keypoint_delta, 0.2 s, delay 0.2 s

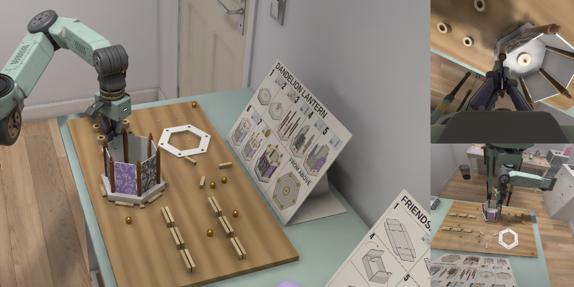R -223 918 1276, 0 100 0, 78 0 -63, 1. Base. Camera 1054, 3 58 81, 100 -5 0

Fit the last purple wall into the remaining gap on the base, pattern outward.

R500504500503500498496500504
